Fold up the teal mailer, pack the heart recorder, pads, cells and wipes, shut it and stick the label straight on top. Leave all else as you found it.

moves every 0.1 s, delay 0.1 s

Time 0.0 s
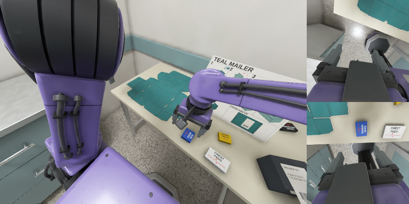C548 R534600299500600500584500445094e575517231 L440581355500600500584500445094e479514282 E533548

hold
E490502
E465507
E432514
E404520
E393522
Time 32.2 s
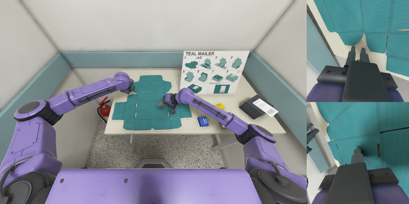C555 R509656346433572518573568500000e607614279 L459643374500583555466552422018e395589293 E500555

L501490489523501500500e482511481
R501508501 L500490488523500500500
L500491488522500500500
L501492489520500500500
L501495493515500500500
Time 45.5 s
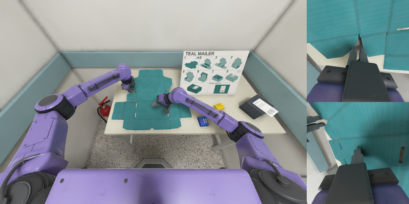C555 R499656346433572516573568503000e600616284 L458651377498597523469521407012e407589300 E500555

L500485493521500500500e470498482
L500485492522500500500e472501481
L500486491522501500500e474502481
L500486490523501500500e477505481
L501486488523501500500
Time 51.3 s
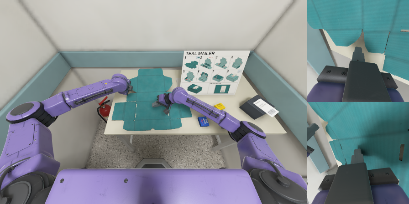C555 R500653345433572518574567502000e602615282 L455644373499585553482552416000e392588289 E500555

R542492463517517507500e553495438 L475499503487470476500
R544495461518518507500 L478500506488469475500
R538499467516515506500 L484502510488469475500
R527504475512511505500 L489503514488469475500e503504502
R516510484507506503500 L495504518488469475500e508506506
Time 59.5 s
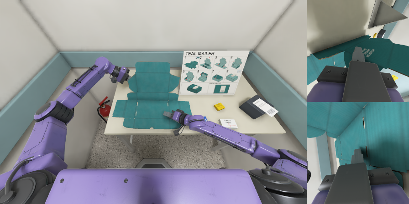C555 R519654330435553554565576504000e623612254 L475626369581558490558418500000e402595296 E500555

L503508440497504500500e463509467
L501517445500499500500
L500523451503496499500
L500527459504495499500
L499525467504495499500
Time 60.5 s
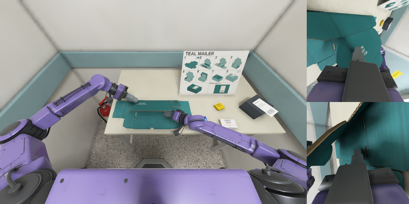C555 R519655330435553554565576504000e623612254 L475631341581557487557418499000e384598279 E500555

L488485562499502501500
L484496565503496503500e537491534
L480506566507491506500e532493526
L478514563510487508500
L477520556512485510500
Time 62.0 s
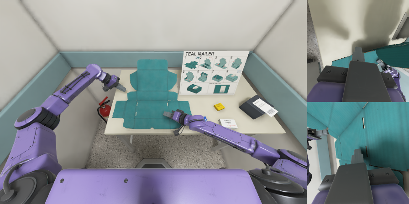C555 R519655330435553554565576504000e623612254 L449645372560580506580440499000e392595289 E500555

hold
hold
L505511500
L511519498
L516522493
L517516488
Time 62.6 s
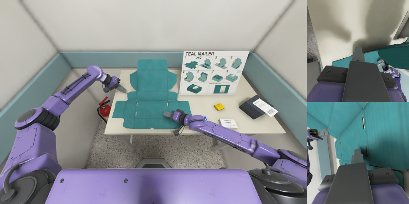C555 R519655330435553554565576504000e623612254 L450647371560580506580440499000e392596289 E500555

L515504480500499499500
L514493473501499498500e480499481
L517486469502498496500e477499477
L522486470503497494500
L529491473504496493500
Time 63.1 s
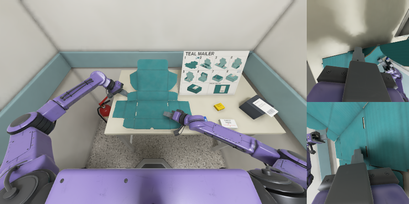C555 R519655330435553554565576504000e623612254 L457648363561579508579439499000e387596283 E500555

L533497476504496493500
L536503479505496496500
L536509483506495499500
L537513492507494502500e505507503
L537514502507494503500e512511510
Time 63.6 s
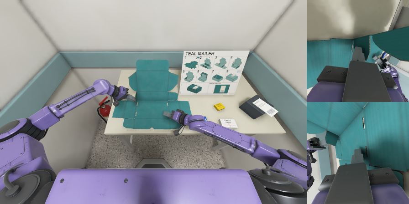C555 R519654330435553554565576504000e623612254 L470647352565574517575434499000e382596278 E500555

L535513512506495502500
L532510519505496501500
L521506517
hold
hold
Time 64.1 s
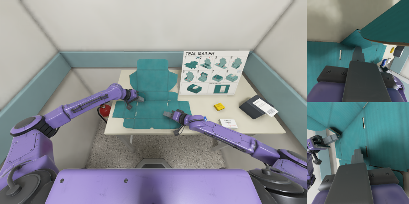C555 R519655330435553554565576504000e623612254 L483651355562574528577436499000e389600283 E500555

L501501503
hold
hold
hold
L489498492498501499500
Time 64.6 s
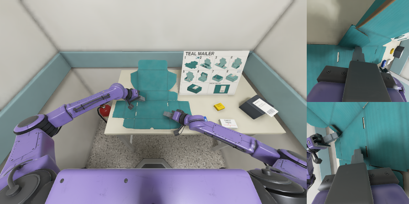C555 R519655330435553554565576504000e623612254 L484651356562573528577436499000e390600284 E500555

L477495484496503499500
L461489481494507499500
R500511500 L453485482495511501500e476487476
R501499501497501497500 L458485476501517509500e479485478
R502487504495501497500 L469488467507521516500e482483481
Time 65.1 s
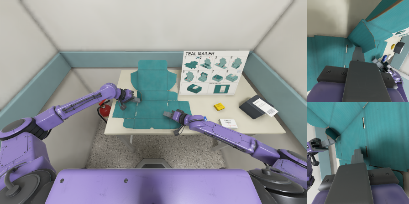C555 R519654330435553554565576504000e623612254 L474648351564574521576435498000e383597278 E500555

R501486514490496496500 L483491462511523520500e487485486
R500488525486488496500e495480540 L492493463512523520500
R499496533482482496500e487481550 L500496465512523519500
R498500537481480497500 L510500464511527518500
R497502534481481498500 L523503461509531518500
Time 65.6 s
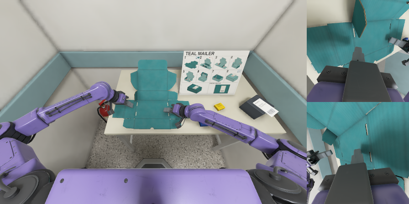C555 R519651336434564540569572499000e622607264 L466643336549586515584457466000e377591272 E500555

R497507523486486499500 L536506459507534518500
R498512512492491500500 L545508459505535517500
R500517504 L549509461504536516500e540508544
R500518501 L550509462504536516500e548508546
R501513500 L551509462504536516500e555506546
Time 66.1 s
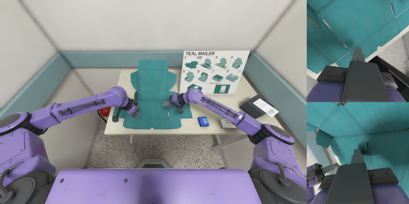C555 R518655345430570515571571500000e614607276 L480646320532595505565482427000e386592283 E500555

L551510463503536516500e562504544
L550510465503535516500
L549510467503534515500
L544508470503531513500
L536507476502526511500e558497518
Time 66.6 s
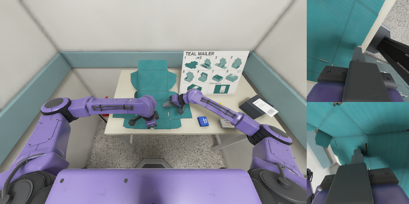C555 R518656346429569515569572500000e614608277 L501650305510599499523497403000e412593301 E500555

L523504485501517507500
R500511500
hold
hold
L500502502
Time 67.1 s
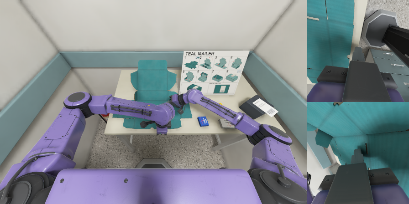C555 R518656346429568515569572500000e614608277 L510651298500600500499500400000e427592306 E500555

L499507504
L499513505
L498517506
L498518506
L499514508e497511497
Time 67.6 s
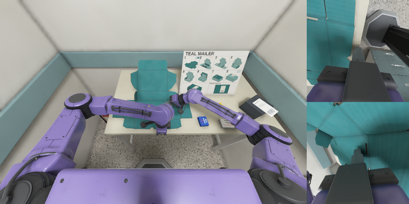C555 R518656346429569515569572500000e614608277 L510654299500600500499500400000e427594305 E500555

L499508509
L500503510
L500500511
L500497510
L500493508
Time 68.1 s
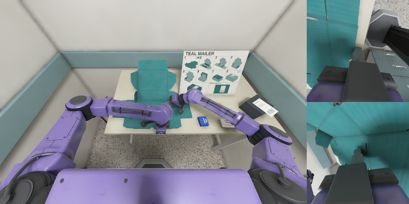C555 R518655346429569515569572500000e614608277 L510657302500600500499500400000e426596305 E500555

L500489508
L500486509
L500484511
L500483511e499490502
L500482513e497493501
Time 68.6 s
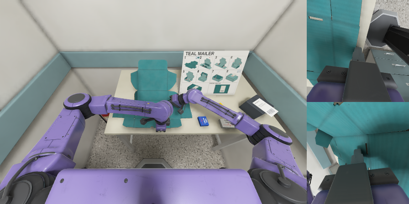C555 R518655346429569515569572500000e614608277 L510653303500600499499499400000e426593306 E500555

L500484513e498493501
L501493506504499499500
L501505497507499499500
L501516489509499499500
L501520487509500499500
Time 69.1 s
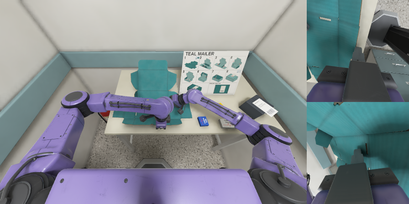C555 R518656346429569515569572500000e614608277 L510649304500600502500502400000e426591306 E500555

L501520490508500500500e503509499
L500518496507500500500e503511498
L500512505506500500500
L500505513505500500500
L500496516506500500500
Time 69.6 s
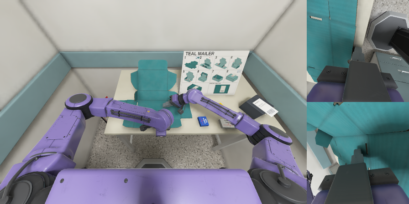C555 R518655346429569515569572500000e614608277 L510656301501599513500513401000e427594305 E500555

L500488516509500500500
L500481519513500500500
L500479524514500500500e501485503
L500479529513499500500e500488502
R500511499499500498500 L500480533510499500500
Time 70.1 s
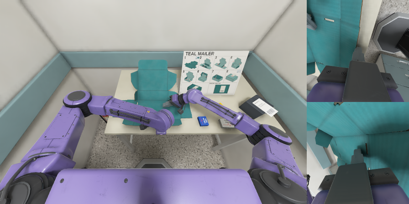C555 R519656347429569515569572500000e614608278 L510651306501597526499526403000e427590307 E500555

L500484538
L499490542
L497496542e495501499
L495502540e493507498
L492509538e493511497
